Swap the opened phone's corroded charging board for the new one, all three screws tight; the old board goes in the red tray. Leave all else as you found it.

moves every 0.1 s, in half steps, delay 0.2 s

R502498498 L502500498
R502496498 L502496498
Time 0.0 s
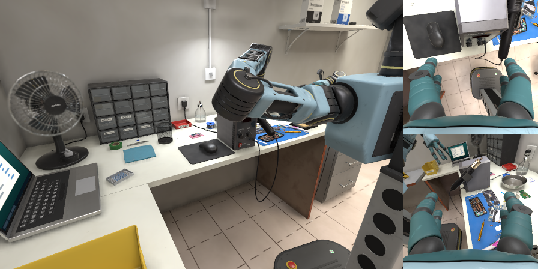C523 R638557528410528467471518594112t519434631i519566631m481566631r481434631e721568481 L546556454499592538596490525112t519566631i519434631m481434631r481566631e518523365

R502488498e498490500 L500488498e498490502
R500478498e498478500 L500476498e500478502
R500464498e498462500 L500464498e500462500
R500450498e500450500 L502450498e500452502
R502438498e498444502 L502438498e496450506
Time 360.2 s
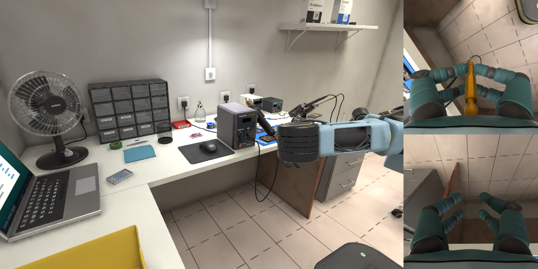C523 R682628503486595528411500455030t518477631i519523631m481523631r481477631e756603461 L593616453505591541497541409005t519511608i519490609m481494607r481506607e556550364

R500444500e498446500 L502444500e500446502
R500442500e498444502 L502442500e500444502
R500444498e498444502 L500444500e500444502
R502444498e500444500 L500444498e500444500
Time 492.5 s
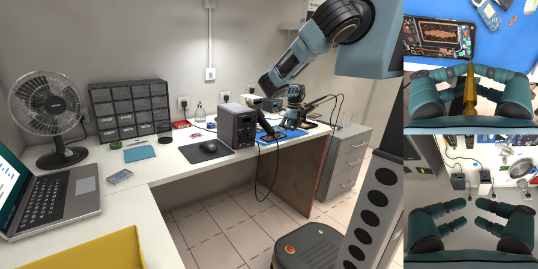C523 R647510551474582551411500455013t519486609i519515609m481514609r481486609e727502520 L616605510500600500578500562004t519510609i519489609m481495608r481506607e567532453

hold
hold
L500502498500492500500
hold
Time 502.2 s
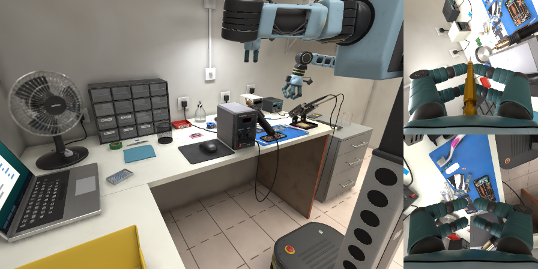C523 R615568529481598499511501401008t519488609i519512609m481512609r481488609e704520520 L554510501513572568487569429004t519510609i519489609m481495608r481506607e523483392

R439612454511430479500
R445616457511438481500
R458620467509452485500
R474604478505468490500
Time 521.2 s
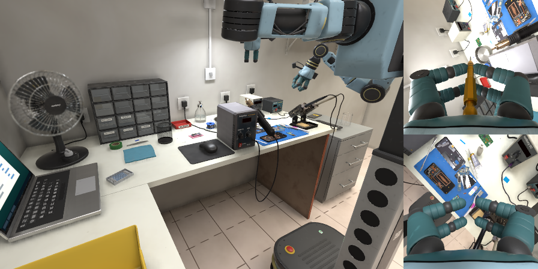C523 R626552538461590520528490596013t519486609i519514609m481514609r481486609e697547488 L554510501513572568487569429004t519510609i519489609m481495608r481506607e523483392

R488400569507562540500
R493434545506540526500
hold
R500488506502508506500
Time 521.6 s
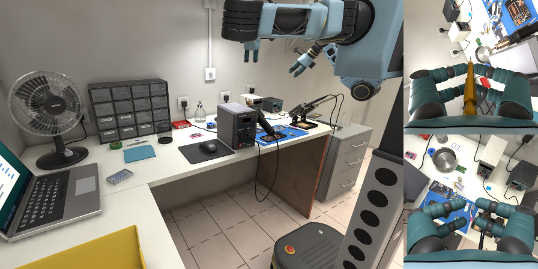C523 R623534552452578540563499577013t519486609i519514609m481514609r481486609e687546491 L554510501513572568487569429004t519510609i519489609m481495608r481506607e523483392

hold
hold
R504498500e510498507
Re542488531
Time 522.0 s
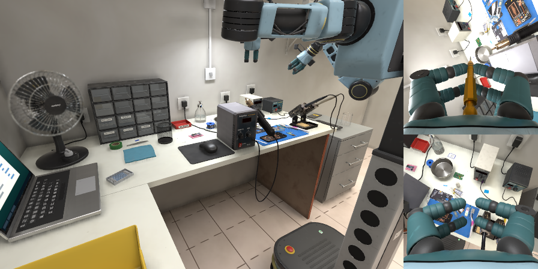C523 R623533553452577542566500575013t519486609i519514609m481514609r481486609e686546491 L554510501513572568487569429004t519510609i519489609m481495608r481506607e523483392

Re578474557
Re603458575
R504500500e612442583
Re610426583
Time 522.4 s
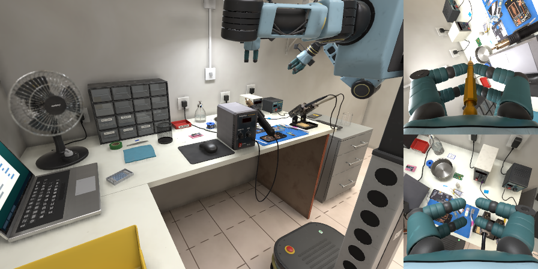C523 R623532553452577543566500575013t519486609i519514609m481514609r481486609e695543497 L554510501513572568487570429004t519510609i519489609m481495608r481506607e523483392

Re603412579
Re595402572
Re584394565
Re572390557 Lt500495496i501508495
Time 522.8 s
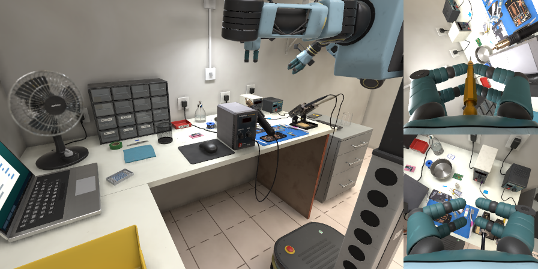C523 R623532553452576543566499575013t519486609i519514609m481514609r481486609e708534507 L554510501513572568487570429004t519510609i519489609m481495608r481506607e523483392

Re551412541
R506500500
hold
hold
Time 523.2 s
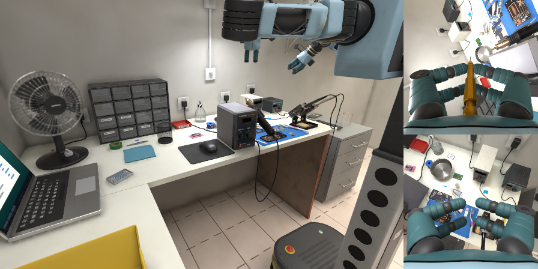C523 R623533553452577543566500575013t519486609i519514609m481514609r481486609e720516517 L554510501513572568487569429004t519510609i519489609m481495608r481506607e523483392

hold
hold
B501502500
B503508500
B506516500
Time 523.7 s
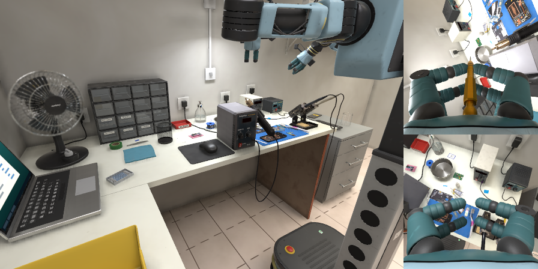C523 R623533553452577542566500575013t519486609i519514609m481514609r481486609e721515518 L554510501513572568487569429004t519510609i519489609m481495608r481506607e523483392

B509524500
B512532500
B515540501
B518547501
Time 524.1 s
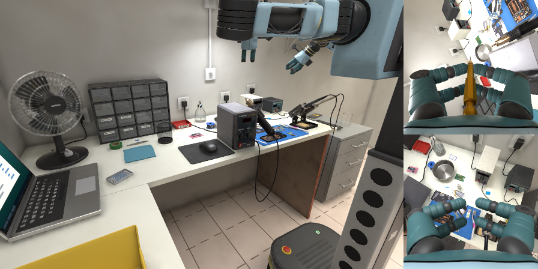C523 R618533552451577542566501575013t519486609i519514609m481514609r481486609e715515517 L549510501512572568486569429004t519510609i519489609m481495608r481506607e517483391

B520552500
B522557500
B523561500
B524565501
